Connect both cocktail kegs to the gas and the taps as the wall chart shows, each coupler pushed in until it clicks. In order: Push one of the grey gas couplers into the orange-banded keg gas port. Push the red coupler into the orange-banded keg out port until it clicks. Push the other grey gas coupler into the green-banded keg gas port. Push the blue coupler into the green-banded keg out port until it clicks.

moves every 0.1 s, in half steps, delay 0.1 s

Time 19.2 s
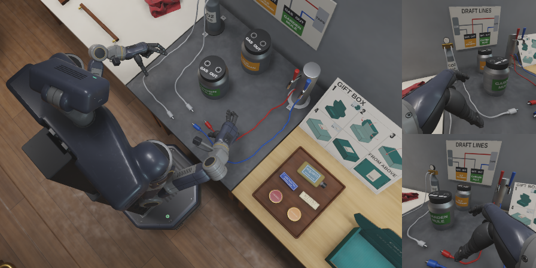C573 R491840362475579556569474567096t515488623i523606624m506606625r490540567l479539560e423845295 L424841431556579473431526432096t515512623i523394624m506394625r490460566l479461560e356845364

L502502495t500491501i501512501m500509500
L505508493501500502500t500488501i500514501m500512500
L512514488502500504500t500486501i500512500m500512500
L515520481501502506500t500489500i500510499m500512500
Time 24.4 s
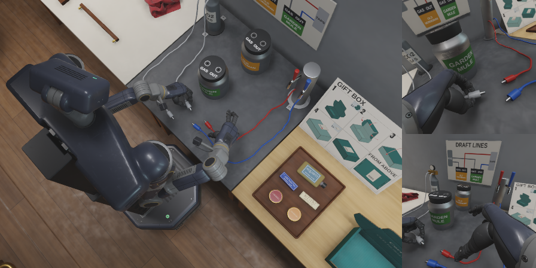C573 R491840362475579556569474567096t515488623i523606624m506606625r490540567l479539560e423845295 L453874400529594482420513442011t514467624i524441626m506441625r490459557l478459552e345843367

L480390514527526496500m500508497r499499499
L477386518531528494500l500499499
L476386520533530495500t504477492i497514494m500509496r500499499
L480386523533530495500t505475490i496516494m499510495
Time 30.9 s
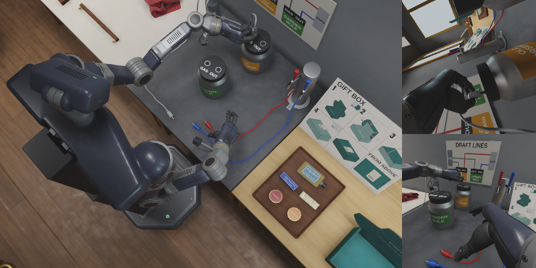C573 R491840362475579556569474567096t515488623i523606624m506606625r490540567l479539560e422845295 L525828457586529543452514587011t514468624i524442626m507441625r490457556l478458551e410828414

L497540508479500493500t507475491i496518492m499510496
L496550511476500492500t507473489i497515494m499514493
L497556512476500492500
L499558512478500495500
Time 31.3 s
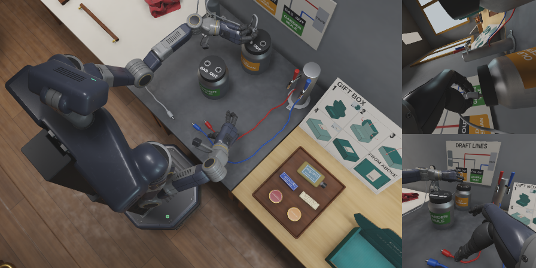C573 R490840361475579556569474567096t515488623i523606624m506606625r490540567l479539560e423845295 L525830456589526538455529584010t508464623i523441626m506437626r490457556l478458551e411827413

L498558514484498499500
L497554517491496504500t512482493
L495548518498496510500
L495528513510498515500
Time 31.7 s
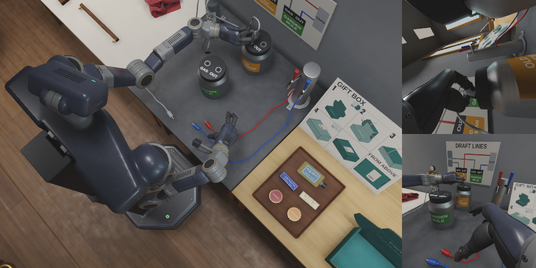C573 R491840360475579556569474567096t515488623i523606624m506606625r490540567l479539560e423845295 L526833455591524534459541581006t505455619i526439626m505428629r490457556l478458551e412827413

L495516507520498519500
L495510504522496518500
L496508506518496514500
L495508507511498508500
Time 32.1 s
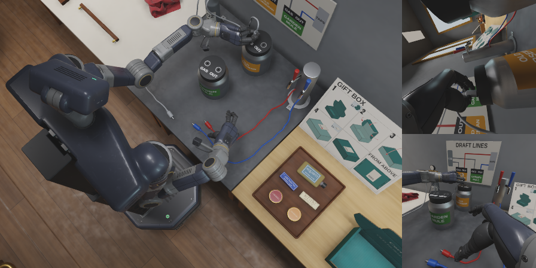C573 R491840362475579556569474567096t515488623i523606624m506606625r490540567l479539560e423845295 L526832456588527538455528585008t509457621i527437627m505431628r490457556l478458551e410828413

hold
Lt506480491m501519492
hold
hold
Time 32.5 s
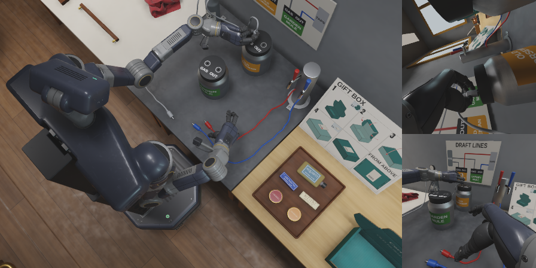C573 R491840362475579556569474567096t515488623i523606624m506606625r490540567l479539560e423845295 L526832456588528540454524585009t510459622i527437627m505433628r490457556l478458551e410828413

L495514509
L494514512
L493520512494498501500
L494528514488498497500
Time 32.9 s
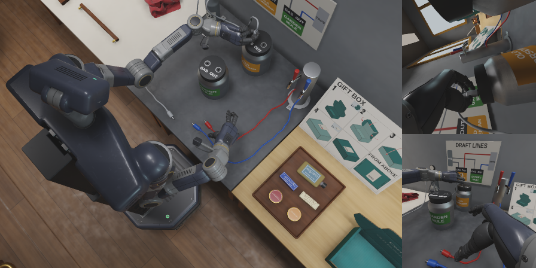C573 R491840361475579556569474567096t515488623i523606624m506606625r490540567l479539560e423845295 L526831456588527539454524586009t511459622i527437627m506433628r490457556l478458551e410828413

L494536514483498493500
L495544513480498492500t507481492m500522491
L497548512482500495500
L499550512487500500500
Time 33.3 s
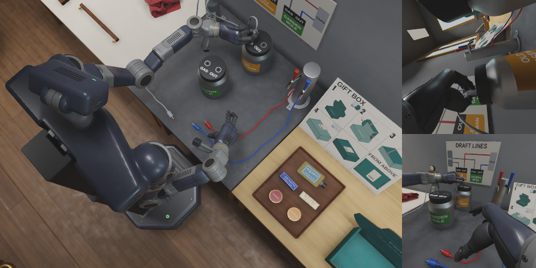C573 R491840361475579556569474567096t515488623i523606624m506606625r490540567l479539560e423845295 L525832457590524536457538582009t509458621i527437627m505431628r490457556l478458551e411827413

hold
hold
L497534508511496514500
L496520506524496522500
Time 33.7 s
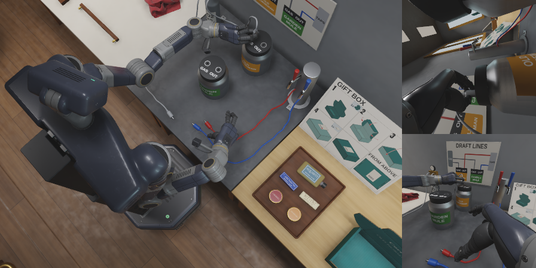C573 R490840361475579556569474567096t515488623i523606624m506606625r490540567l479539560e423845295 L525833457591523534459544580008t508457621i526437627m505430629r490457556l478458551e412826413

L496512506525498524500
L495508509519498517500
L495510509512498512500
hold
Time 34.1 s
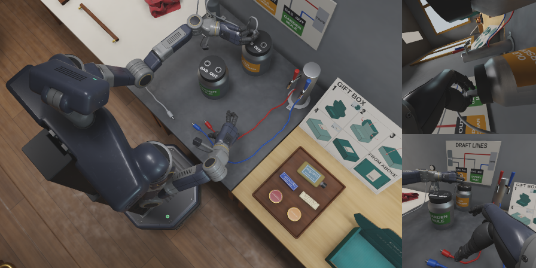C573 R491840361475579556569474567096t515488623i523606624m506606625r490540567l479539560e423845295 L525832456588527538455527585009t511459622i527437627m505432628r490457556l478458551e410828413

L494512510
Lt505481491m500520491
L495514509
L497514504
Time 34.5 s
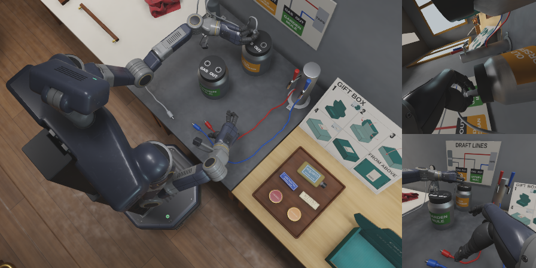C573 R491840361475579556569474567096t515488623i523606624m506606625r490540567l479539560e423845295 L525832456588528539454524585010t512460622i527437627m505433628r490457556l478458551e410828414

L499514498
L498514496
Lt504479490i495519493m501518492
L496512500501500502500
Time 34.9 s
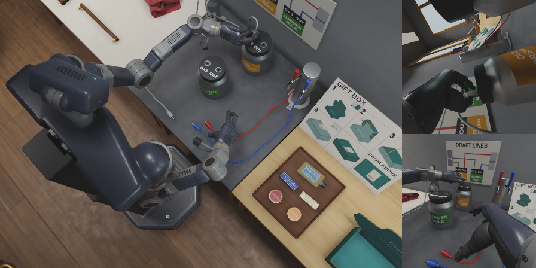C573 R491840362475579556569474567096t515488623i523606624m506606625r490540567l479539560e423845295 L525832456587528540453524585009t511460622i527438627m505434628r490457556l478458551e410828413

hold
L496514502
L498500501500500500500
hold
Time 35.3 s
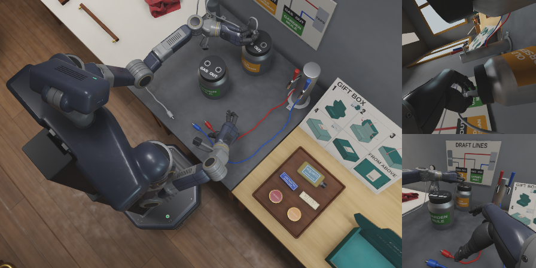C573 R491840362475579556569474567096t515488623i523606624m506606625r490540567l479539560e423845295 L526832456588528540454524585009t511460622i527438627m506434628r490457556l478458551e410828413

L498500501
hold
L497498499500500500500
hold
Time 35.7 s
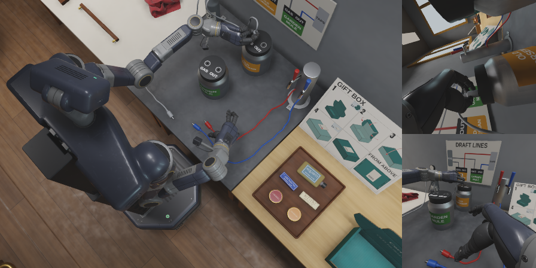C573 R491840362475579556569474567096t515488623i523606624m506606625r490540567l479539560e423845295 L526831456588528539454525585009t511460622i527439627m506434628r490457556l478458551e410828413

Li494517494
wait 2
Lt502489496i497509498m500509497
Lt500499500i501500500m500501500
Lt500501500i501499500m500498500
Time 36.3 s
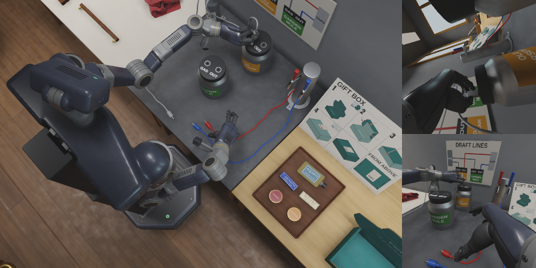C573 R491840362475579556569474567096t515488623i523606624m506606625r490540567l479539560e422845295 L526831456588528539454525585010t511461622i526438627m506434628r490457556l478458551e410829413

Lt500502500i500497500m500497500
Lt500503499i500497499m500496499
Lt501509501i499491499m500494499r500501502l500501501
Lt503514502i498492499m500497498r500502506l501503503
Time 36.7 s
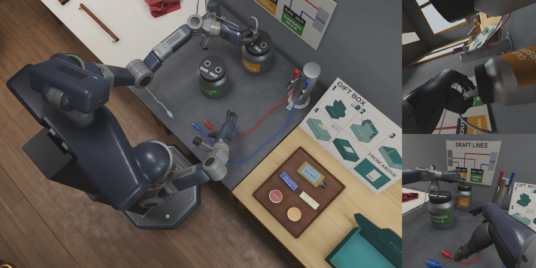C573 R491840362475579556569474567096t515488623i523606624m506606625r490540567l479539560e422845295 L526831456588528539454525585017t511464622i527435626m506430628r490457556l478458551e410829413

Lt503510502i497496499m500500498r500501504l500501504
Lr500501503l501501503
Lm500502500r500501505l501500506
Lt501501500m500501500
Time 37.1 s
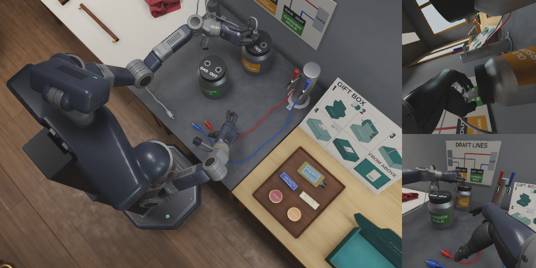C573 R491840362475579556569474567096t515488623i523606624m506606625r490540567l479539560e422845295 L526831456588528539454525585032t514476624i524429625m506429625r490459561l478460555e410828413

Lm500501500r500500504
Li500501500l500500501
Lr500500501
L495502498501500502500
L492506497504500505500
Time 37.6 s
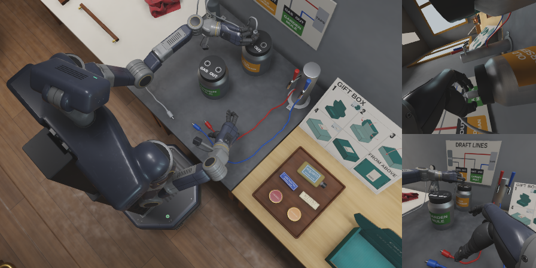C573 R491840362475579556569474567096t515488623i523606624m506606625r490540567l479539560e422845295 L526831456588528539454525585031t515476624i524430625m506430626r490460565l479461559e410828413

L484502494507500505500
L478490491507498505500
L473482486509498505500
L473480484509500505500
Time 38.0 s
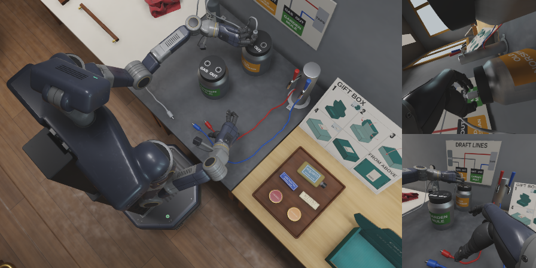C573 R491841362475579556569474567096t515488623i523606624m506606625r490540567l479539560e422845295 L523832455586529541453520586031t515476624i524430625m506430626r490460566l479461559e407831412

L476482487507500505500
L482484491507500505500
L488490493
hold
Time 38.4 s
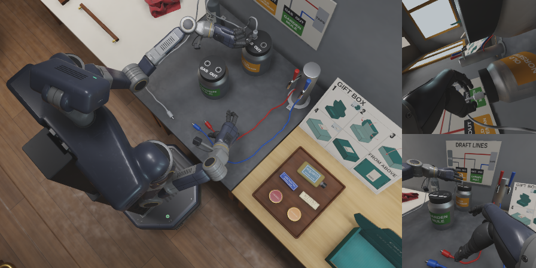C573 R491840362475579556569474567096t515488623i523606624m506606625r490540567l479539560e422845295 L518828452585530543452512587031t515476624i524430625m506430626r490460566l479461559e404833411

hold
hold
L499492498496496502500t500499500i499501500m500502499
L498486496489490505500t501490498i499505499m500506498r500500499l500500499
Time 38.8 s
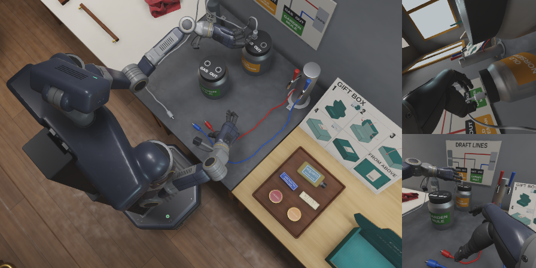C573 R491840362475579556569474567096t515488623i523606624m506606625r490540567l479539560e422845295 L517828452585531543451512587031t515476624i524430625m506430626r490460566l479461559e404834411

L497478493480484510500t500498500i500501500m500502500r500500501l500500501
L496472491473480513500t501489498i499506499m500505499r500500499l500500499
L497466490468476516500t499503501i500499501m500499501r500500501l500500501
L498466492466472516500t500494499i500503499m500503499r500500499l500500499
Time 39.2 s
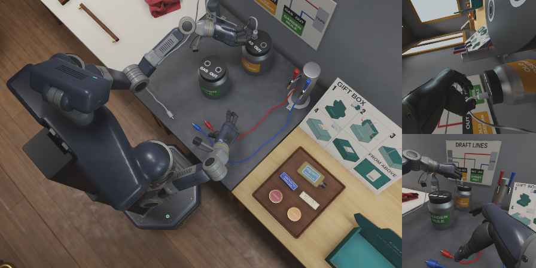C573 R491840362475579556569474567096t515488623i523606624m506606625r490540567l479539560e422845295 L517823451576545547440521577019t516469623i523435625m506435624r490460565l478461559e405834410

L499468494465472515500t499506502i501498501m500498501r500500501l500500501
L503472496465474515500t500504501
L508482498464474517500
L513490500464472517500i500499500
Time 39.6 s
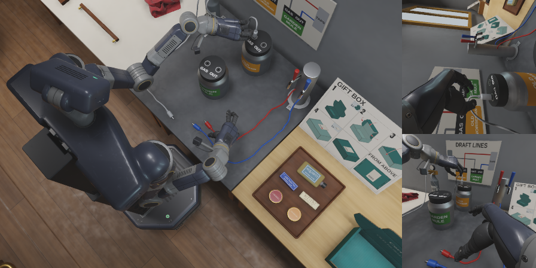C573 R491840362475579556569474567096t515488623i523606624m506606625r490540567l479539560e422845295 L517818450559566547423530556024t515473624i524433626m506433625r490460566l478461560e410830410

L516496501466472516500
L518498505466474516500
L519500507466474516500
L519500507466472516500
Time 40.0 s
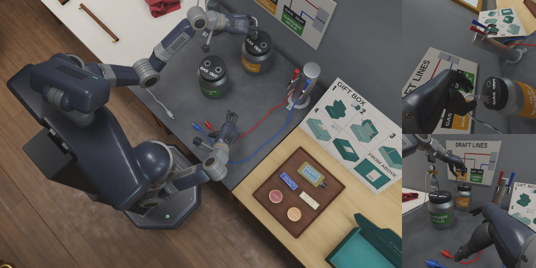C573 R491840362475579556569474567096t515488623i523606624m506606625r490540567l479539560e422845295 L521818451541584537410530530026t515473624i524433626m506433625r490460566l478461560e418823410

L518500505465472515500
L518498505465474515500
L518500505466474516500
L517500507468474516500
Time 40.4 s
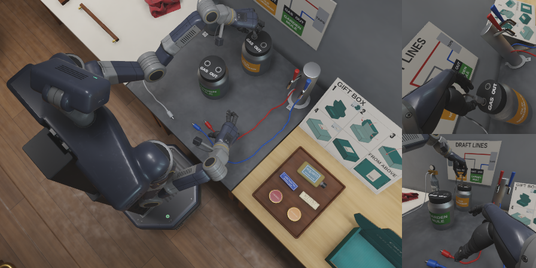C573 R491840362475579556569474567096t515488623i523606624m506606625r490540567l479539560e422845295 L525819451524595519403523504026t515473624i524433626m506433625r490460566l478461560e426812412

L513504509473478513500
L509508509478482510500
L503512510487490506500
L498516510494496501500
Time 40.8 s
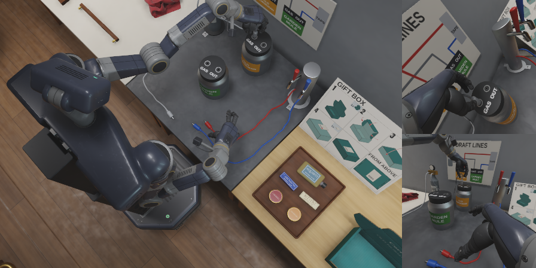C573 R491841362475579556569474567096t515488623i523606624m506606625r490540567l479539560e422845295 L527821453512599503402512485026t515473624i524433626m506433625r490460566l478461560e431800414

L495520509
L495520509
L496514506
L497506504t500496500i500505500m500504500
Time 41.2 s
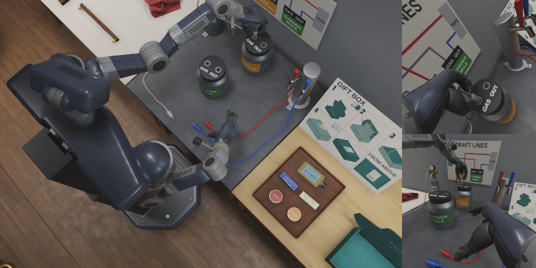C573 R491840362475579556569474567096t515488623i523606624m506606625r490540567l479539560e422845295 L527825455512599502402512484026t515473624i524433626m506433625r490460566l478461560e431800415

Lt500495500i500506500m500505500
Lt500495500i500506500m500505500
Lt500496500i500506500m500505500
Lt500496500i500505500m500505500
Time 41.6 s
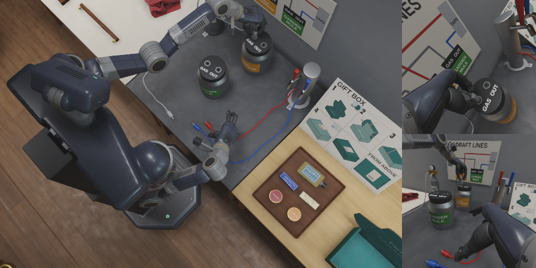C573 R491840362475579556569474567096t515488623i523606624m506606625r490540567l479539560e422845295 L527826455512599502402512484015t515469624i524439626m506438625r490460566l478461560e431800415

Lt500496500
Lt500497499i499503499m500503499
Lt501488496i499507498m500507497r500499498l501500498
Lt502482493i498510496m499510495r500500497l501500497
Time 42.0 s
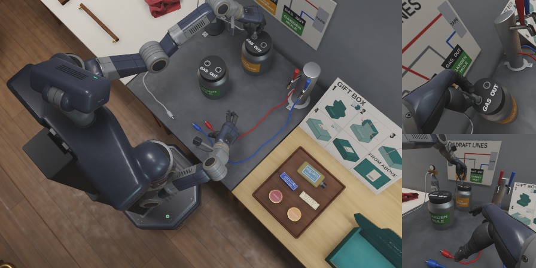C573 R491841362475579556569474567096t515488623i523606624m506606625r490540567l479539560e422845295 L527826455512599502402512484006t515464624i523444625m506441625r490460566l478461560e431800415

Lt502482493i498509496m499510495r500500497
Lt500492497i499502499m500506497r500500497l501500497
Lt500493498r500500497
Lm500506498r500500497l501500498
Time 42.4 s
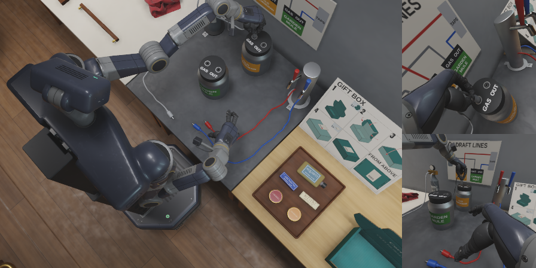C573 R491840362475579556569474567096t515488623i523606624m506606625r490540567l479539560e422845295 L527826455512599502402512484000t516460623i522449623m506442625r490460562l479461556e431800415

Lt500494498i500501500r500500497l500500498
Lt500495498m499505498l500500498
L497500499t499498500i501499501m500504499r500499497l500500498
Lt499499500l500499499
Lt499500500i501499501m500503499r499498499
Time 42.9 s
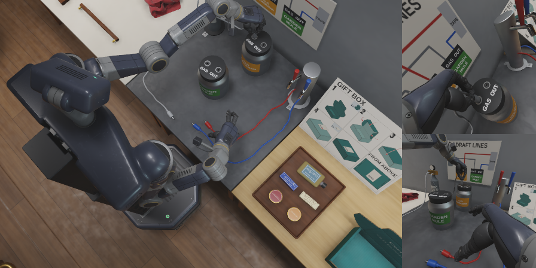C573 R491840362475579556569474567096t515488623i523606624m506606625r490540567l479539560e422845295 L527826455512599502402512484000t516460623i523448624m506442625r491460559l479460553e431800415

Lr499499501l500499501
Lt499498500
L496504500t499499500r500500502
L496510500r500500502l500501502
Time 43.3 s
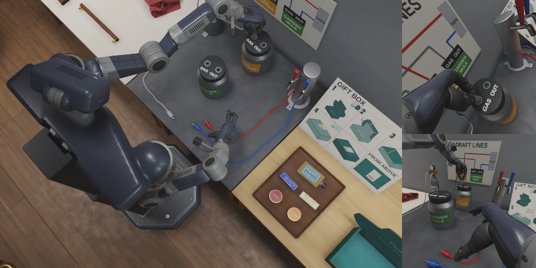C573 R491841362475579556569474567096t515488623i523606624m506606625r490540567l479539560e422845295 L527826455512599502402512484002t516462624i524447625m506443625r490459559l478459554e431800415

L496518500t499500500r500500502
L496526500501500502500m500502500r500501502l501501502
L493528499i500499500r500501502
L495530498t499501500r500500502l501500502
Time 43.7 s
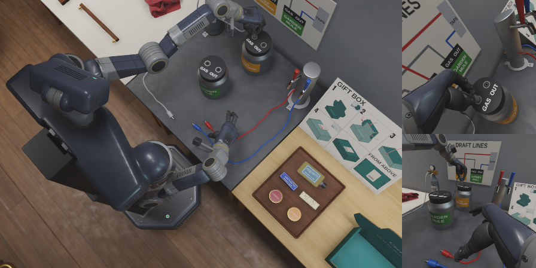C573 R491840361475579556569474567096t515488623i523606624m506606625r490540567l479539560e422845295 L527827455513599503402513484002t516461624i524447625m506441626r490459561l479460556e430801415

L496530500r500500502
hold
hold
Lt499500501i500501500m500505498
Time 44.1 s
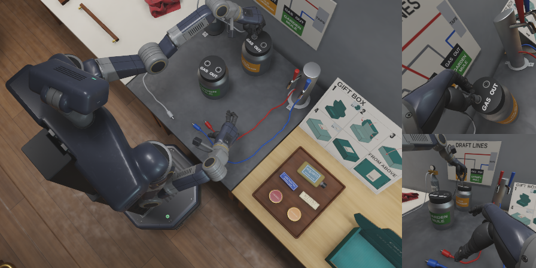C573 R491840362475579556569474567096t515488623i523606624m506606625r490540567l479539560e423845295 L527827455514599503402514484002t516461623i524447625m506440626r490459563l479460557e430801415

Lt499499500m500506498r500500499l500500499
L495532498r500500498l500500498
L495538498t499500500
L495542498t499501501m500506498
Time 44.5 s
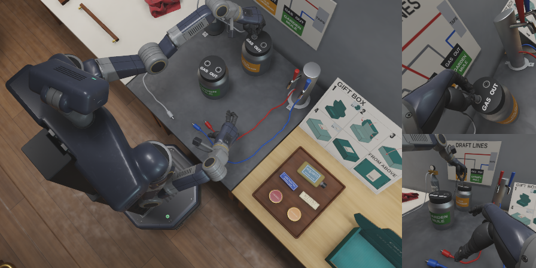C573 R491840362475579556569474567096t515488623i523606624m506606625r490540567l479539560e423845295 L527827455514599503402514484002t516460623i524447625m507440627r490459562l479460556e430801415

L493544499
L493546499t499502501m499505498r500500501l500500501
hold
Li499500500r500500502
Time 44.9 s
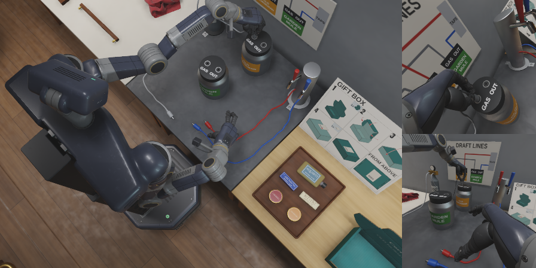C573 R490840361475579556569474567096t515488623i523606624m506606625r490540567l479539560e423845295 L527828455515599504402515484002t516460623i524447625m506439627r490459562l478460556e430802415

L496544500l501500501
Lt499500500i500501499m500507498
L496546500t499499500i500502499r500500498l500500499
L494550501t500497500i500503499m500508497r500500497l500500498
L493554499
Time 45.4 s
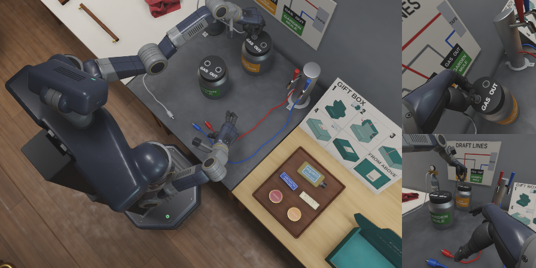C573 R490840361475579556569474567096t515488623i523606624m506606625r490540567l479539560e423845295 L527828455515599504402515484002t516459622i524447625m506439626r490459562l479460557e430802415

L493556499r500499498l500499498
hold
hold
L495542503i499502499
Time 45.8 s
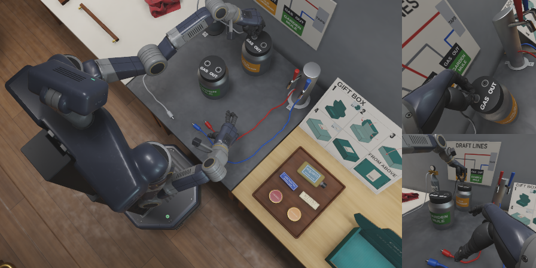C573 R490840361475579556569474567096t515488623i523606624m506606625r490540567l479539560e423845295 L527829455515599504402515484001t517459623i524447625m506439626r490458560l478459554e430803415

L496534502t498504501i500497500m500504498r500501502l501500501
L498522501t498512502i500490501m500497499r500500502l501501504
L497508499t498516502i501486501m500493499r500500502l500500503
L497490499t498517502i501486500m500492500r500500502l500500503
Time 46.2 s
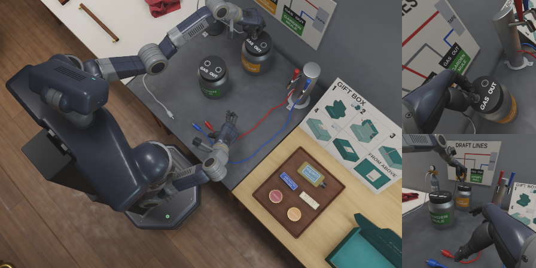C573 R491840362475579556569474567096t515488623i523606624m506606625r490540567l479539560e423845295 L527829455513599503402513484008t517463623i524441625m506438625r490459561l479460556e430802415

L499468498i500493499m500493500r499500503l500500502
L496452495502502499500t500503500i499498500m500498500r499501503
L492450493505504497500t500501500i499499500m500499500l500501501
L485462492515512490500r500500502
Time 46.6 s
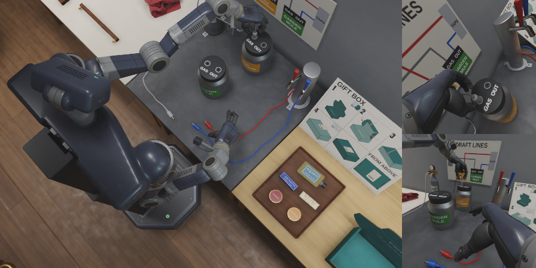C573 R491840362475579556569474567096t515488623i523606624m506606625r490540567l479539560e423845295 L527822455512599503402513485030t515476625i524431625m506430625r490459564l479460559e431800415

L479478488527520487500i500499500r500500501
L473490484532526484500
L472492483536528483500
L470494483536528483500
